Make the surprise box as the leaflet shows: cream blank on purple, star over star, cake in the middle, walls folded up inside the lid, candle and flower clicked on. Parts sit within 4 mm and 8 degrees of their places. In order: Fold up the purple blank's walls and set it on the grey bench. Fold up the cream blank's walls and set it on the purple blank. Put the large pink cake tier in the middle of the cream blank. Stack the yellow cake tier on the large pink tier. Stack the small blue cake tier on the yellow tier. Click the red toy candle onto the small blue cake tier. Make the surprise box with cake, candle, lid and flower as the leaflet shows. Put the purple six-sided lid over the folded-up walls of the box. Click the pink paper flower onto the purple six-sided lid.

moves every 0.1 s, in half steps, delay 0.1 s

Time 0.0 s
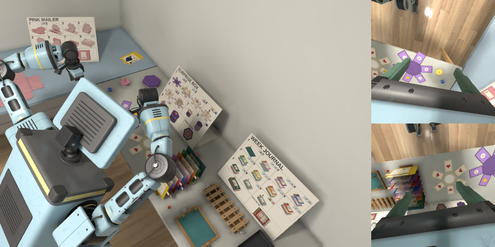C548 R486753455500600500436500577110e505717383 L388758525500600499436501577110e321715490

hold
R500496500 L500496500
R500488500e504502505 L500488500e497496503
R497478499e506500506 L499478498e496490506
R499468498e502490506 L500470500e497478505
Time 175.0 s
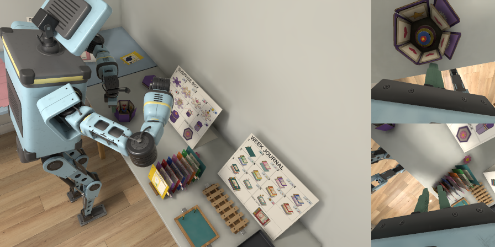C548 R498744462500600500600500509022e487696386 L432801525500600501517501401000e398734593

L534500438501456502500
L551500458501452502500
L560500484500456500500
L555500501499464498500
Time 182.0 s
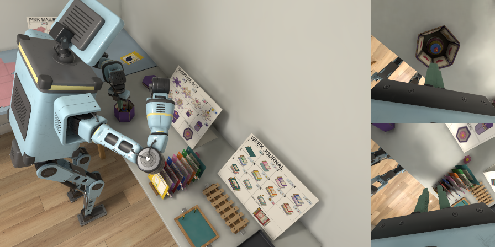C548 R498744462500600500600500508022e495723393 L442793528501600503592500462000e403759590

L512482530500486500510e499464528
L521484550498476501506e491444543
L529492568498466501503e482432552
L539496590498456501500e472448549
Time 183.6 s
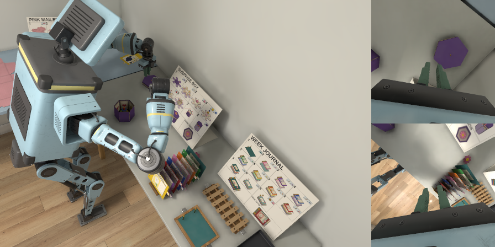C548 R498744462500600500600500508022e495723393 L474791606500600499561501579017e397739605

L523520549502468499500
L515516531502480499500
L506506511502494499500
hold
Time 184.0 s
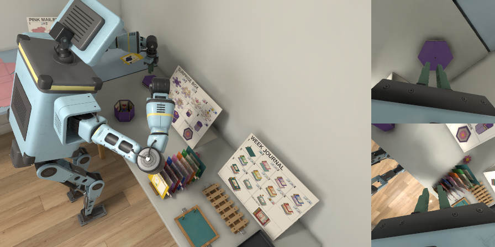C548 R498744462500600500600500508022e495723393 L479793617500600499542501591017e403738601

L501502497500500500500
L501502497
hold
L502516499
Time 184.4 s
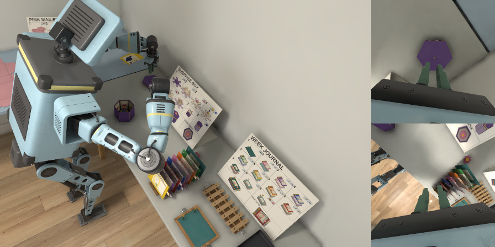C548 R498744462500600500600500508022e495723393 L479794617500600500542500591017e403738601

L503538503503500501500
L505562503
L505576503503500501500
L502568499
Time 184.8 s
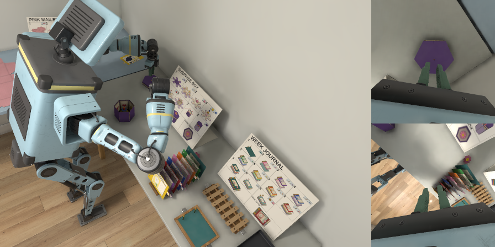C548 R498744462500600500600500508022e495723393 L480801618499600501542500591017e405741598

L502546499
L500526500
hold
hold
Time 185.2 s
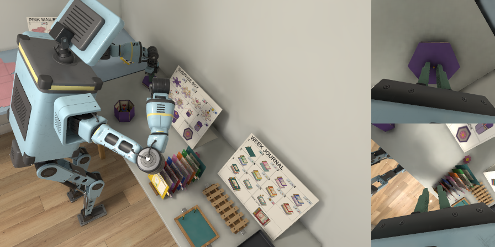C548 R498744462500600500600500508022e495723393 L480812618499600501542499591017e408745594

L500502500500500500483
hold
hold
hold
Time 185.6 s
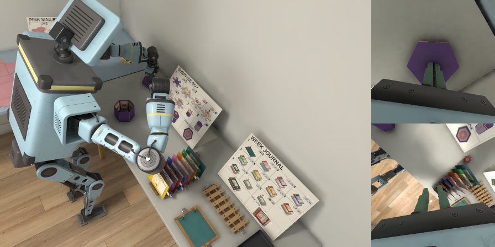C548 R498744462500600500600500508022e495723393 L480812618499600502542499591003e408745594

hold
hold
L500480500
L500454500
L500420500
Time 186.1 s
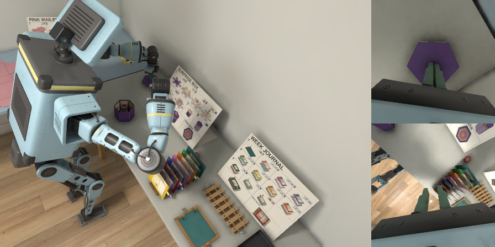C548 R498744462500600500600500508022e495723393 L480809618499600502542499591003e407745595

L497402497500504500500
L491402484500520500500
L480420465500538500500
L465450444500562500500
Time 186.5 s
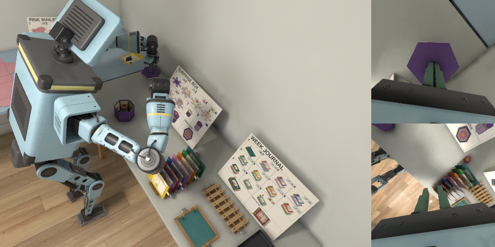C548 R498744462500600500600500508022e495723393 L479789615500600502551498586003e403737601

L453474427500582500500
L444492413498594501500
L441500406498602501500
L440506402498606501500
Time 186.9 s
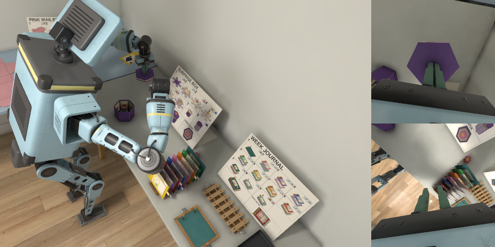C548 R498744462500600500600500508022e495723393 L468784598501600502592499539003e393737609

L440506402500608500500
L438506403500608500500e480500511
L438504403499606503500
L441504406499602503500
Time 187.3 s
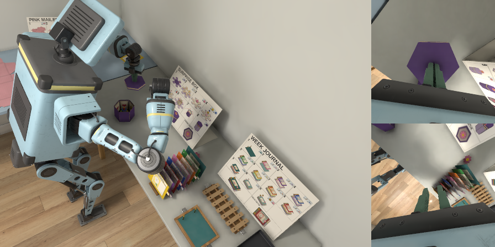C548 R498744462500600500600500508022e495723393 L455785577501600501591500459003e386739612

L445504411498596501500
L458506430498576501500
L472504453500550500500
L486502477500526500500
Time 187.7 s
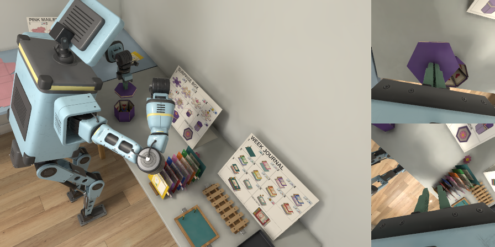C548 R498744462500600500600500508022e495723393 L444786560500600500549500413003e386739612

hold
hold
L500500500
L501500496498500501500
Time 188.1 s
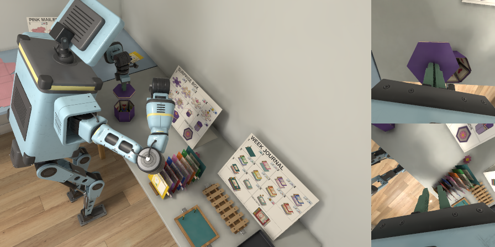C548 R498744462500600500600500508022e495723393 L443786558500600500543500410003e387740611

L503504478487500500500
L506508460477500499500
L508510449470500499500
L509510446470498497500
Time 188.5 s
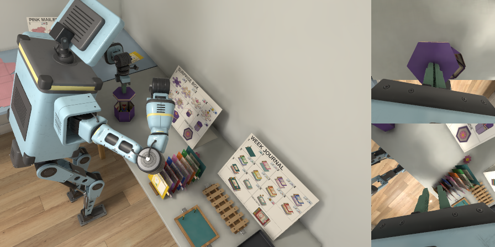C548 R498744462500600500600500508022e495723393 L444788552500599488543489410003e387742611

L506508449478498499500
L504506456489500499500
L504504467
L504502475
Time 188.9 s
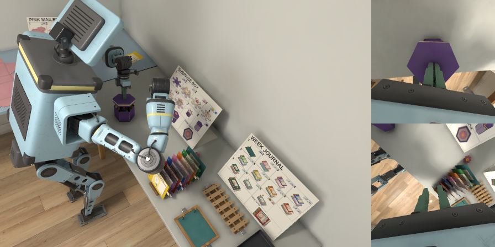C548 R498744462500600500600500508022e495723393 L445789542501597475543477413003e388747608

L503504482504500501500
L502504487509500501500
L501506489513500502500
L500508494518500503500
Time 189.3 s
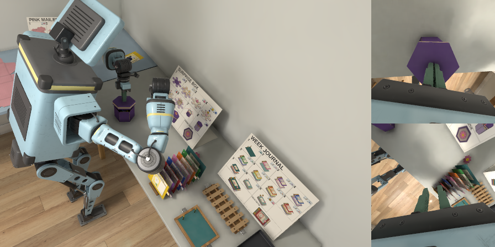C548 R498744462500600500600500508022e495723393 L446790538500598479543481412003e392748606

L500510494520500502500
L501510496520500502500
L501510497518500503500e528486484
L500508500513500502500
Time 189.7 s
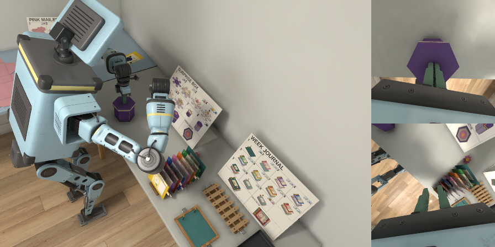C548 R498744462500600500600500508022e495723393 L446792537499600494543495410003e398746602

L500504500507500502500
R500500500
hold
hold
L500510500
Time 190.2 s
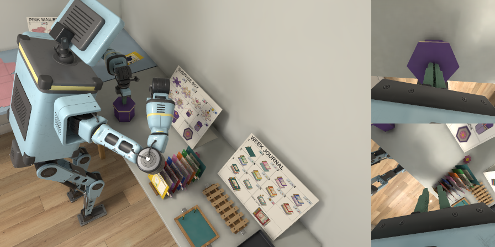C548 R498744462500600500600500508022e495723393 L446793537498600499543500410003e401745600

L498518501
L498518501
L501514502
L501510502
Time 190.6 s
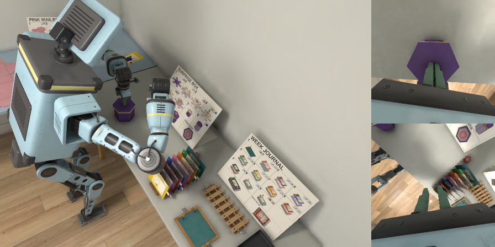C548 R498744462500600500600500508022e495723393 L446796537498600499543500410003e401746600

L500504500
hold
hold
R515512501498506501503e499496496 L500502500500500500515
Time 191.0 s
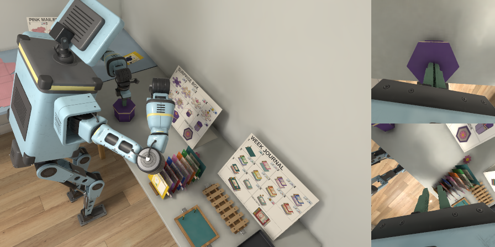C548 R498744462500600500600500508022e495723393 L446797537498600499543500410003e401747600

R532526502498512501508e496492495 L500498500
R554542503496520499500e498494494 L500484500
R570558502494528500508e501502504 L499466503500502500500
R583568504494532500500e507516515 L487452519500508500500
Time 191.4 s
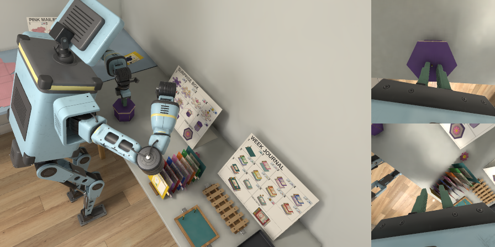C548 R507751463499600497600500496037e495722393 L445795537498600499543500410018e401746600

R589572506494534500507e512520523 L475440540500516500500
R589576506494536500500 L459442560500524500500
R590572506494538500507 L449438576501532497500
R590572506494538500500 L443438582502536499500
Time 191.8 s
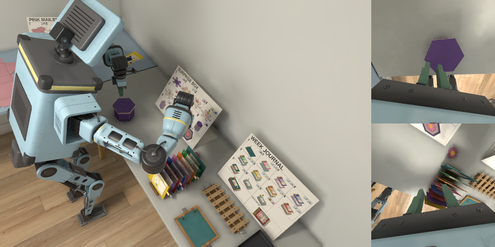C548 R526767464497600493595501470051e497726398 L439782548498600499530500405018e395739607

R589576506494536502505 L443440582500536500500
R584574506494534502500 L443438582500534500500
R575572504494532502504 L444438584502534499500
R563574504496532501500 L443438582502534499500
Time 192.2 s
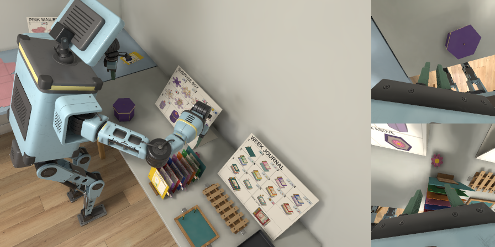C548 R545783465492599489584501445061e501732409 L426768566499600500503500400018e375730618

R550576504497530499500 L443438582500534500500
R530564503497524499500 L443438582500536500500e402464510
R513548502500516500500 L445440582502534499500e406468504
R503526503500508500500 L447444575502532499500e418472496
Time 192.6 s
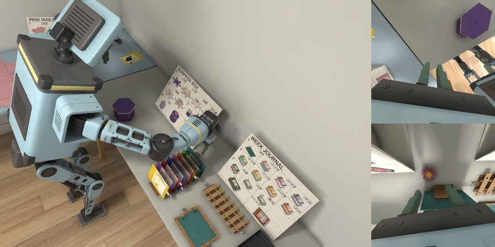C548 R554798466489599489571500430061e503737420 L414754584500600500477500403018e353722622

R501508502499504498500 L453450566501528502500e435482494
L466462549501522502500
R499504498500500500500 L479478532501514502500
L491486516502506499500
